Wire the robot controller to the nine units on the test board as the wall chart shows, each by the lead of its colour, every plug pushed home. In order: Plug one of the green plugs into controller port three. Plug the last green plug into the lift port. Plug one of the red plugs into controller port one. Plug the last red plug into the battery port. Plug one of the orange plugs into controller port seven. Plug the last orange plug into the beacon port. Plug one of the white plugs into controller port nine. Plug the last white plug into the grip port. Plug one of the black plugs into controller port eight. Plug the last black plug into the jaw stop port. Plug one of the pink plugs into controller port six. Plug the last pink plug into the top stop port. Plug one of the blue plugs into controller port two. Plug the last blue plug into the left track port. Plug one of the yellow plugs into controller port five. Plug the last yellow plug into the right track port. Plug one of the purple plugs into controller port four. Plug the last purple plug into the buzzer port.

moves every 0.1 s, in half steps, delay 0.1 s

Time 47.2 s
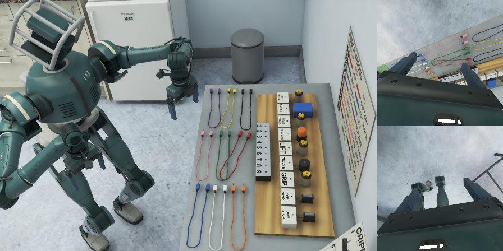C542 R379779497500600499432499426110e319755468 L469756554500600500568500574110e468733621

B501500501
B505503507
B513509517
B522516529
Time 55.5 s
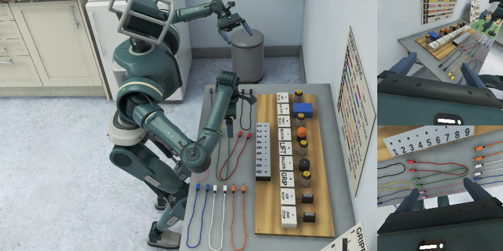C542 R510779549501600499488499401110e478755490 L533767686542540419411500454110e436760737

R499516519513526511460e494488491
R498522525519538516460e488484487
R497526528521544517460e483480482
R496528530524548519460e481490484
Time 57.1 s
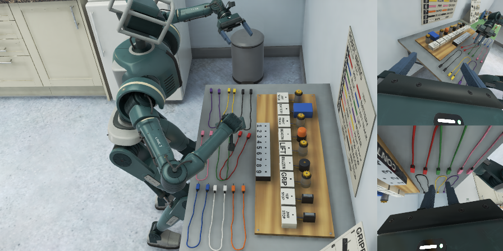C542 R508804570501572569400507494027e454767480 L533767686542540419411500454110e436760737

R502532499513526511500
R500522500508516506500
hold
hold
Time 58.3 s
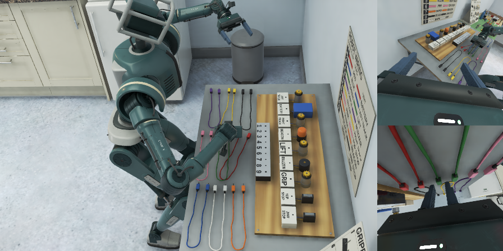C542 R509818583508568573401500510025e457776486 L533767686542540419411500454110e436760737

R500508500
hold
hold
R500500500499500498475
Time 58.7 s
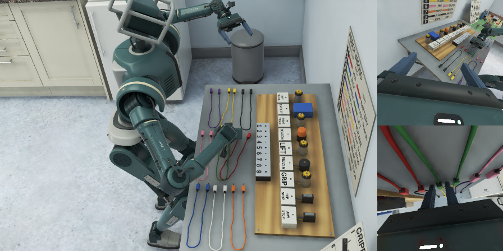C542 R509820583508568573401500511025e457777486 L533767686542540419411500454110e436760737

hold
hold
hold
hold
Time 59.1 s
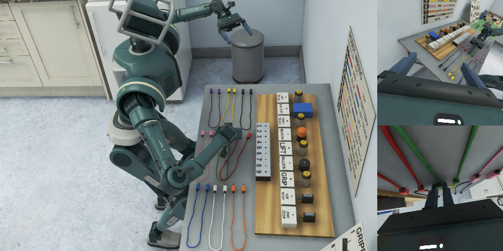C542 R509820583508568573401501511012e457777486 L533767686542540419411500454110e436760737

hold
R502482499498496499500
R504464501492492494500
R508454500484486488500
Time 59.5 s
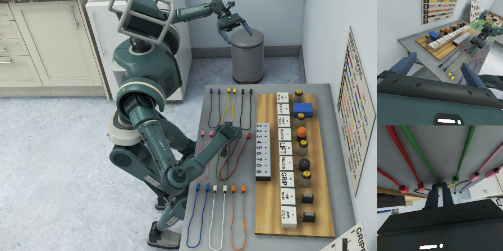C542 R509817583508569572400502509012e457776486 L533767686542540419411500454110e436760737

R510454499476478481500
R515448496469472475500
R520444491463468470500
R527442487461464469500
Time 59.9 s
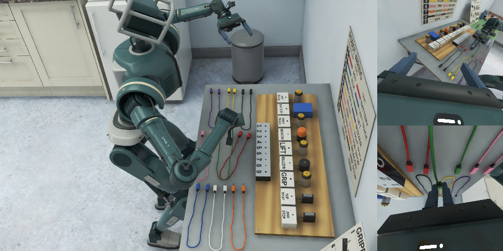C542 R512807582508580560402516491012e465771488 L533767686542540419411500454110e436760737

R535444483460464467500
R539446482460464467500
R539448482460466467500
R542452479458464468500
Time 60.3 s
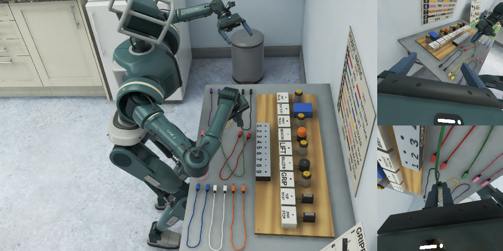C542 R519796578515591538414531460012e477762492 L533767686542540419411500454110e436760737

R547460475458464468500
R553470474461464469500
R556478471461466469500
R560488470460466467500
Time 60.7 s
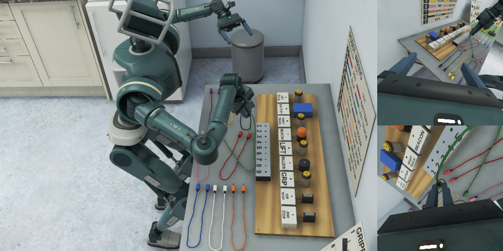C542 R529788573529594516436532430012e485753497 L533767686542540419411500454110e436760737

R562498469460464467500
R558514470460464467500
R553530472460466467500
R534542481465468470500
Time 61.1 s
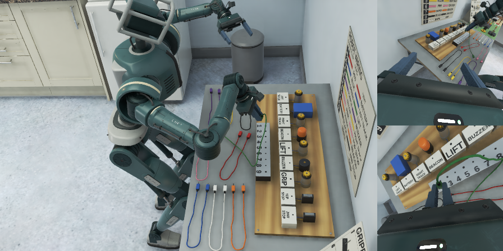C542 R542789567549587499463520409012e487749499 L533767686542540419411500454110e436760737

R518550489468470473500
R505550495473476476500
R501544498478480481500
R499536498487488489500
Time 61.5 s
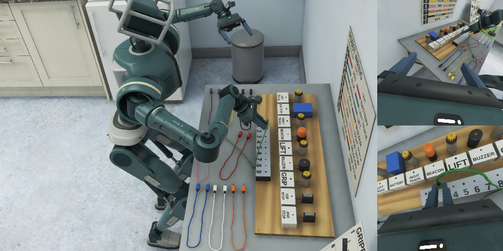C542 R545799564565576492484503401012e487752499 L533767686542540419411500454110e436760737

R498530499
R498518501
hold
hold
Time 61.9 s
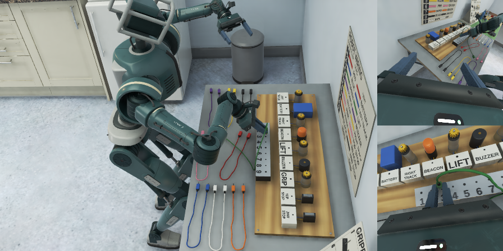C542 R545804564567574491487500401012e486755499 L533767686542540419411500454110e436760737

hold
R499508498
R498516499
R498518499
R500512500
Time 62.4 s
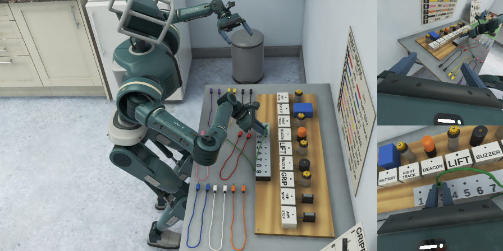C542 R544806564567574491487500401012e486756499 L533767686542540419411500454110e436760737

R500510500
R502512499
hold
R502508499
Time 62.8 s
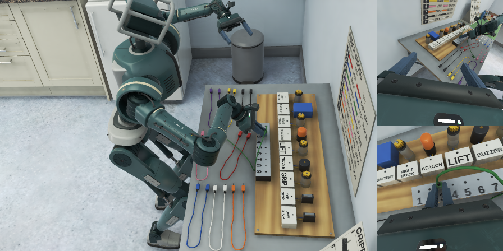C542 R544807564567573491487500401012e486757499 L533767686542540419411500454110e436760737

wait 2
R502514499
R502522499
R502526499
R502524499
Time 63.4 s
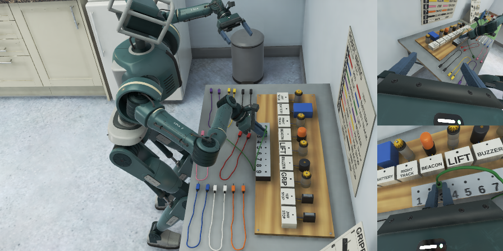C542 R544808564568573491487500401012e486757499 L532767686542540419411500454110e436760737

R500520500
R500518500
R500508500500500506500
R500500500
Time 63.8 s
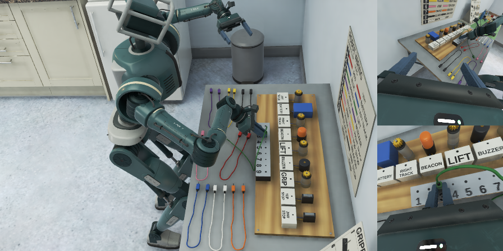C542 R544809564569572491487500401012e486758499 L532767686542540419411500454110e436760737

R500498500
hold
hold
hold
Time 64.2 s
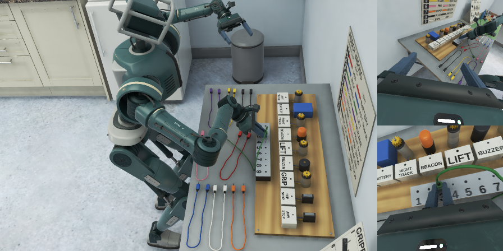C542 R545809564566574491487500401012e486757499 L533767686542540419411500454110e436760737

R500498500500500500515
R500498500500500500511
R500500500
hold
R498500501
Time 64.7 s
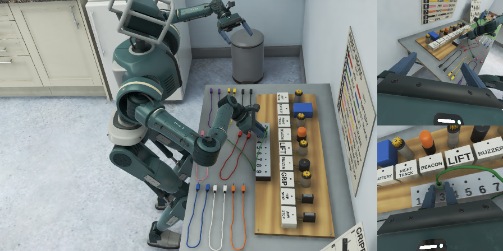C542 R545808564566574491487500401023e486757499 L533767686542540419411500454110e436760737

R492488500
R484474502
R476460502
R472452503503502503504
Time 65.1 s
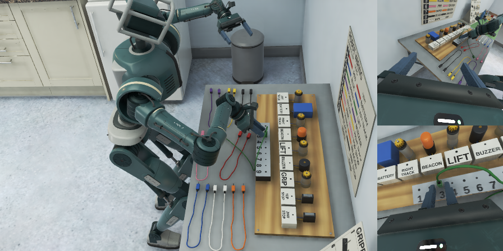C542 R542805565566574491487500401023e486756499 L533767686542540419411500454110e436760737

R474456503508506514500
R478462504513512526500
R478462504520516536500
R472458505523518541500
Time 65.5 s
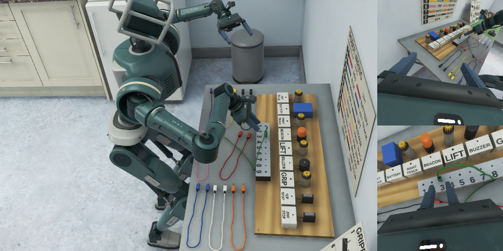C542 R537796565556582493481505402027e486751498 L533767686542540419411500454110e436760737

R461460508527518547500
R452472513527520549500
R444490515528520551500e497496497
R441508518528520551500
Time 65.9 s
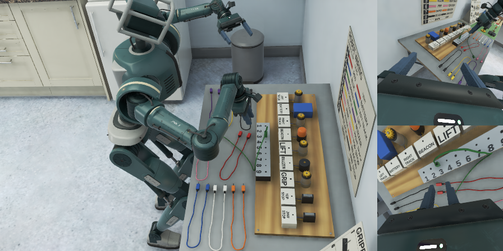C542 R529789567527596505464514408027e486748497 L533767686542540419411500454110e436760737

R441518518528522551500
R442524517528522551500
R442526517528520553500
R445528519528520551500
